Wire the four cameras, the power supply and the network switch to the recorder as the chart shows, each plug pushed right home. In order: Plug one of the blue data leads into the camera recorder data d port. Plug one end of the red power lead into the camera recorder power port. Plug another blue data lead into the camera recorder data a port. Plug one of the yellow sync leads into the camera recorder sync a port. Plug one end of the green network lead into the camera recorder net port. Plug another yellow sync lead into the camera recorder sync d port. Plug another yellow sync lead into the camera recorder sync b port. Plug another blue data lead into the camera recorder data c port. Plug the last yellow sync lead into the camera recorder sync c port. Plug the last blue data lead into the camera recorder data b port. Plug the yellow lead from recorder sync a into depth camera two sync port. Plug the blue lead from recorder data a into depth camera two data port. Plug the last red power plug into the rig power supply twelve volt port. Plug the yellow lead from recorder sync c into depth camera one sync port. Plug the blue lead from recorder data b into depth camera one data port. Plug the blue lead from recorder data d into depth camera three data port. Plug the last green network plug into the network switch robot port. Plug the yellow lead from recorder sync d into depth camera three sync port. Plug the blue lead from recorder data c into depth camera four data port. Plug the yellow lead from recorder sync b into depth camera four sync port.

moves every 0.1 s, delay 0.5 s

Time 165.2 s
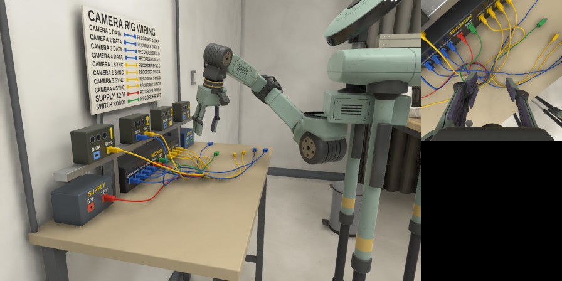C513 R496545508484596522583501555056e558515563

R531509544501514500500e550505501
R530509545500514500500e549505497
R529509545500513499500e548501493
R530509545501513499500e543505493
R530509544501514500500e538509493
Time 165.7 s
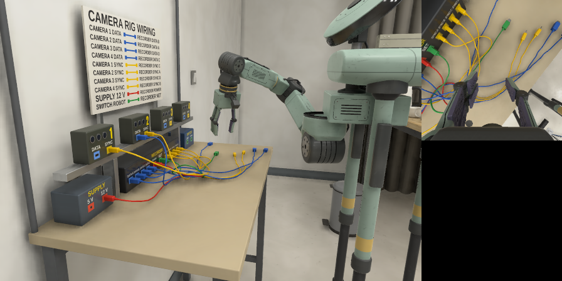C513 R512550532491596525594500534056e586517570

R530509544501514500500e539500486
R530509543500513500500e535497484
R530510542500513500500e529505489
R532514541501514500500e527512492
R533518537501513500500e525514492
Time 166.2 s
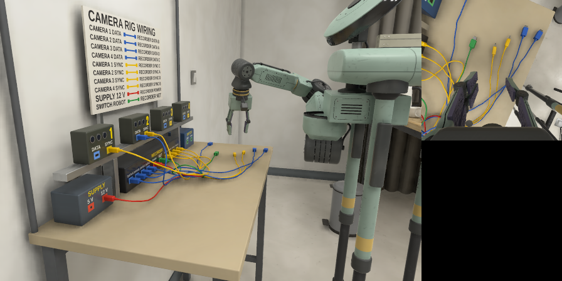C513 R528555556497596527600500510056e612520569

R534522532501513500500e525515491
R535528526501513500500e526506485
R532528520501512499500e524497482
R525521514500509499500e517498487
R515512508500505500500e510503494
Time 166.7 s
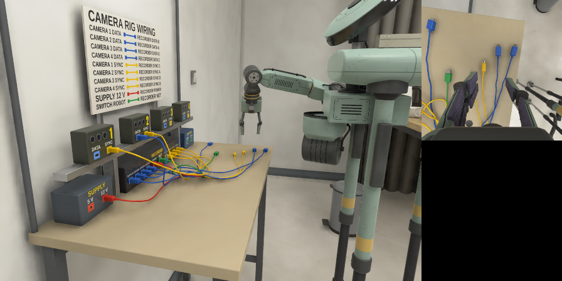C513 R545561579504596526599500484056e630523563

R506506503
hold
hold
hold
hold
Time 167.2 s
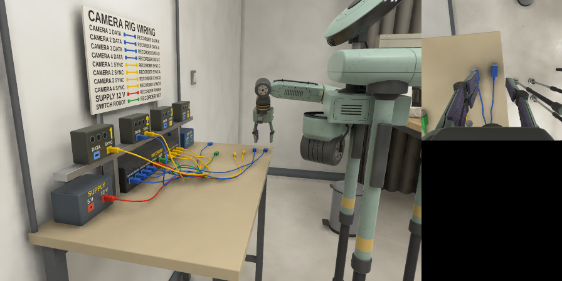C513 R561573592510596525593500463056e642526556

R500506500500500500476
R500513501
R500517501
R499517500
R499515500
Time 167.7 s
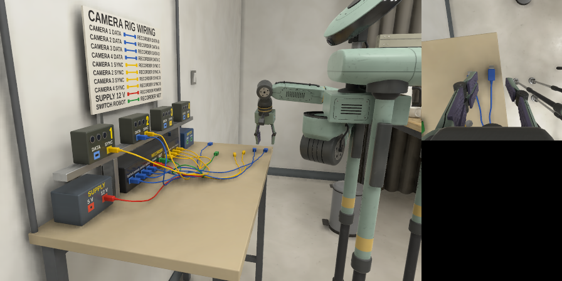C513 R563575593510596525592500462056e644527555

R500513500
R500508500
hold
hold
R500501500500500500468
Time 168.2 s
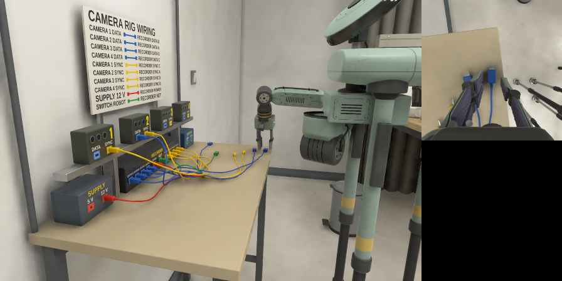C513 R563582593510596525592500462032e644530556

hold
hold
hold
hold
hold
hold
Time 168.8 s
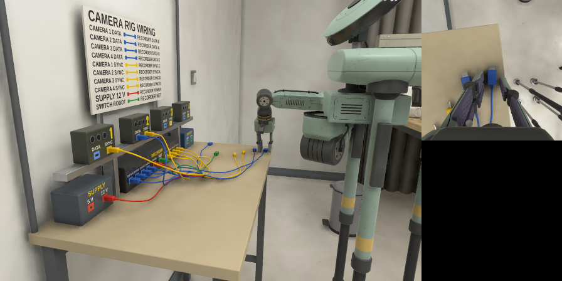C513 R563584593510596526592501462030e644532557

hold
hold
hold
R500490499e499491497
R498478497500498499500
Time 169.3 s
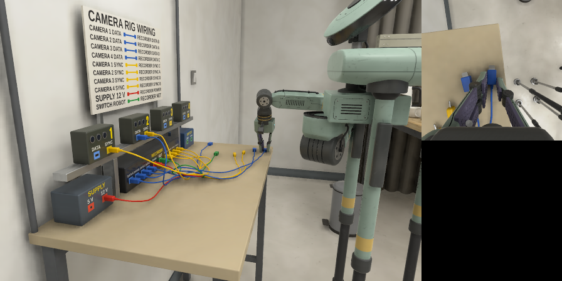C513 R563584593510596525592501462017e644532557

R488466494500494500500
R477460490500491500500
R470456488500489500500e477477507
R468457486500488500500e474483510
R468461482500488500500e472491513
R468466476500487500500e471494514
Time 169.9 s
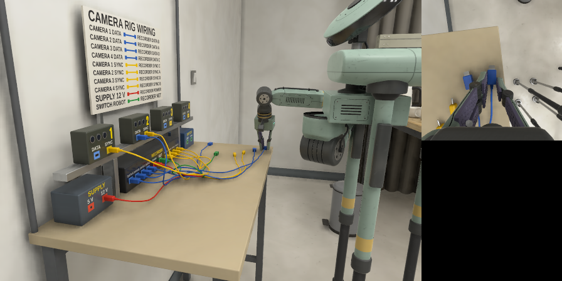C513 R562580592510596526593500463017e644529556

R467473468500487500500e471494513
R468481461500487500500e470495512
R470489456499487500500e469496511
R472494454499488500500e468498511
R473496454499489500500e466497509
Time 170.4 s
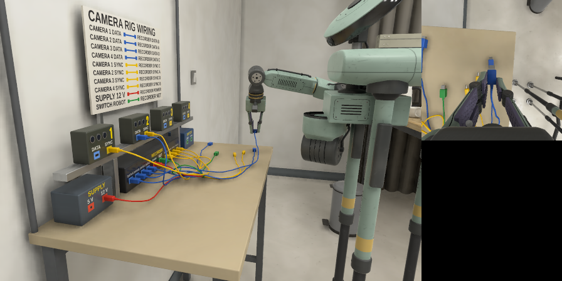C513 R548558585505596527598500482017e632521560

R472497453500488500500e461499510
R472496453500488500500e457500509
R473496453499488500500e456497505
R473496453499488500500e454495502
R472496453499488500500
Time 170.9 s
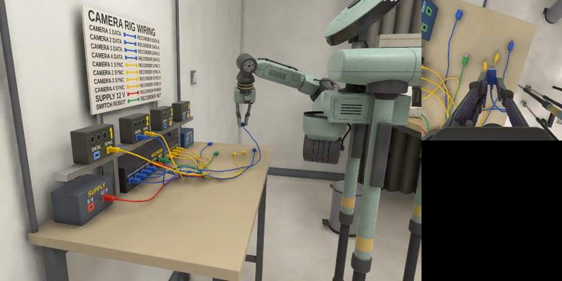C513 R531548564499596528600500506017e616518567

R472496453500488501500
R472496453500488501500
R472496452499488500500e453491487
R473496453499488500500e453493484
R472496453499488501500e456491481
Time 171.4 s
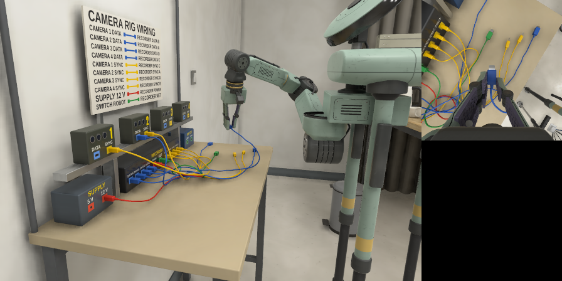C513 R517546539493596527596499528017e592516570

R472496452500488501500e459488477
R472496451500488501500e460489474
R472496453499488501500e456499474
R472496454499488501500e453507474
R472496453499488500500
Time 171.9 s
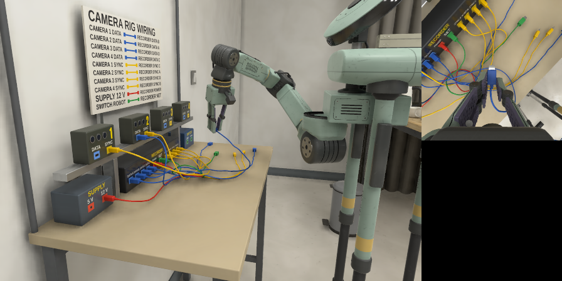C513 R502544513487596524588499548017e568510563

R473496453500488500500
R472496452500488501500
R472496453500488501500
R472496453499488501500
R472496453499487501500e469510461
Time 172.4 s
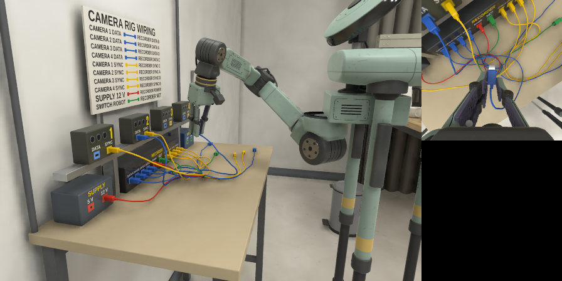C513 R487541487482596521575500566017e544507549

R471496454500487501500e471512460
R468499458500488501500e476509460
R467502463500489501500e483506463
R467505473499490502500
R466508481499490502500
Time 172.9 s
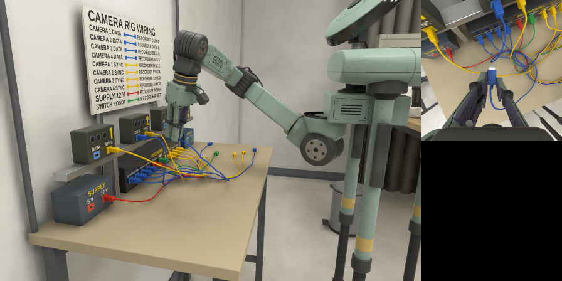C513 R472539462479596516559499581017e525507528

R466511490500491501500
R466513495500492501500
R470512498500493501500
R476509499500494501500
R485506500
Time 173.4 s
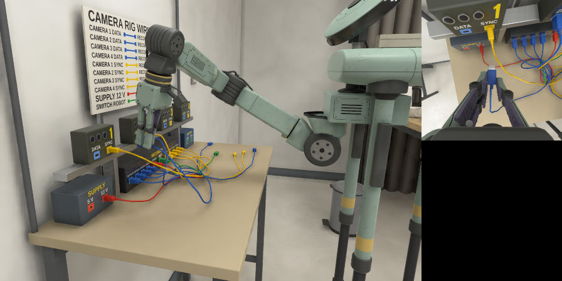C513 R456539440476596511540499592017e513511507

hold
R499500501
hold
hold
hold
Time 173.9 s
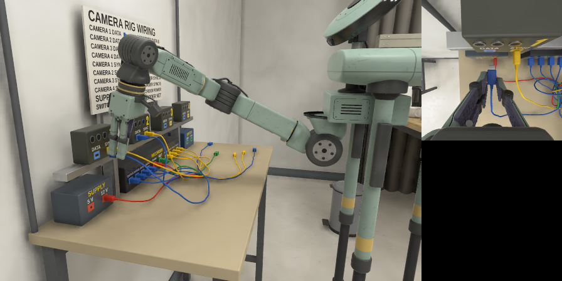C513 R441545436474596508527500596017e509517499

hold
hold
hold
R495500501499499499500
R491500503
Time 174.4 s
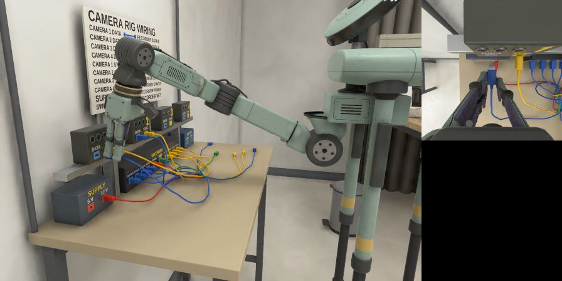C513 R439545436473596508526500596017e508518498

R489500503e500499494
R490500503e500498494
R492500502e499499495
R493500502
R493500502
R493500502
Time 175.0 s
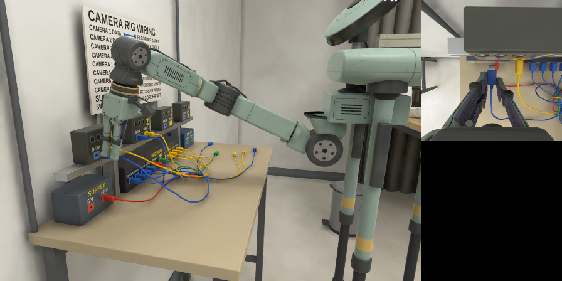C513 R437545437474596506525500597017e508518497

R491500503
R490500503
hold
R494500502
hold
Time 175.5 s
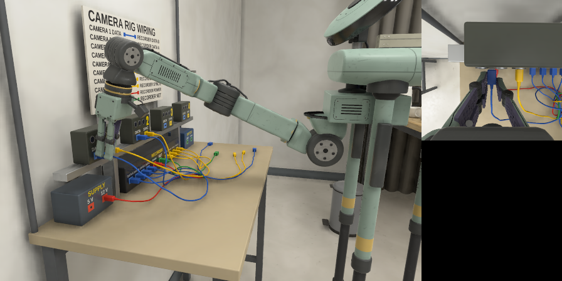C513 R433545438475597506525500597017e508518495

hold
R497500502
R500500501
R501500501
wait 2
R500500501501500500515
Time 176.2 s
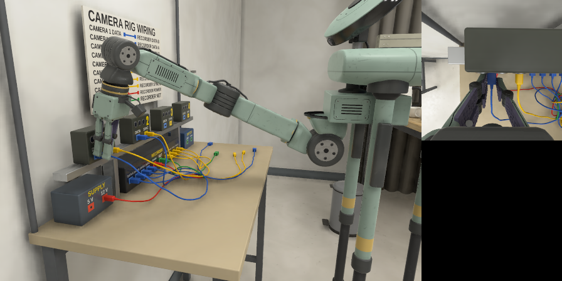C513 R432545438476597507525500597017e508518493

R500500501501500500509
hold
hold
R501498499
R505490498
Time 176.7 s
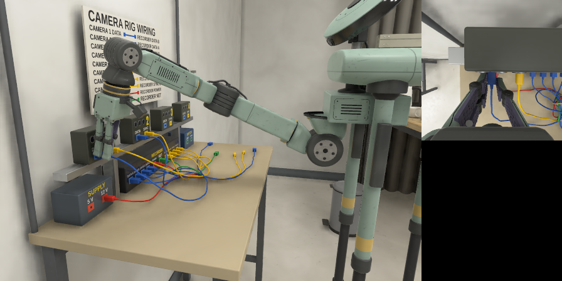C513 R432545438474596506525500597017e508518494

R510481499499501500530
R521478509500504500500
R531480521500508500500e512484530
R535488532500511500500e515486542
R536495540500513499500e516491547
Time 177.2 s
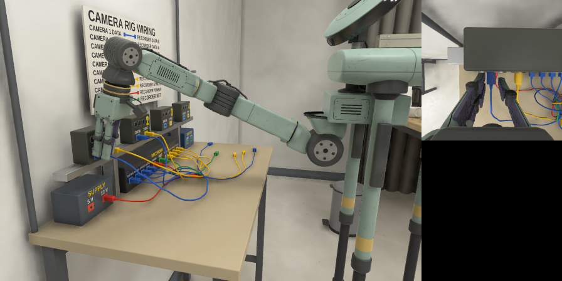C513 R432545438474596507525500597026e508518494

R530501547500514499500e516496548
R523505551500514499500e518499546
R518507553500514498500e518502542
R515508554500514498500e520503540
R514509553500514499500e521504537
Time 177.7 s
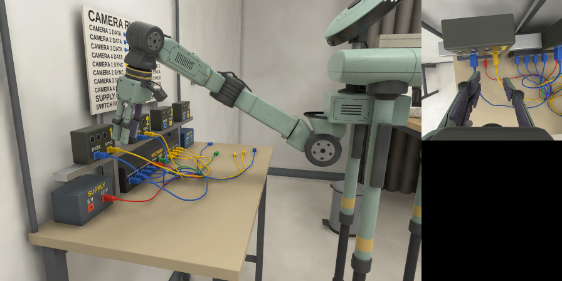C513 R446536448474596510537500593050e513512505

R513509553500514499500e522505535
R513509554500513499500e523505533
R513509554501513499500e525506532
R513508553501513500500e525506529
R514508554500513500500e527506528
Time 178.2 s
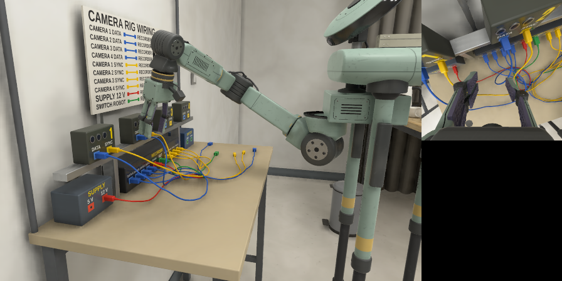C513 R457539476478596516559500580056e523511530

R514509553500513499500e527506526
R514509553500514499500e526506523
R513508553501514499500e527506521
R513508553501513500500e526507519
R513508553500513500500e525507517
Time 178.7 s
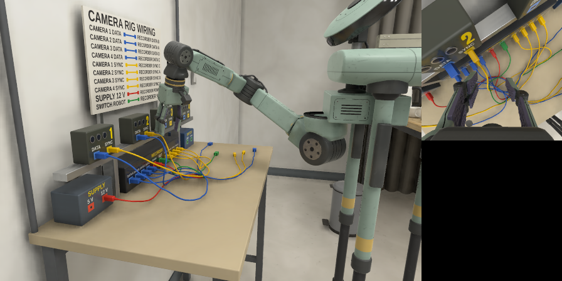C513 R464543504482596521577501564056e536514548

R514508552500513500500e525507515
R514509553501513499500e524506513
R514509554501513499500e522507512
R513508552500513500500e519506510
R513508553500514500500e520506509
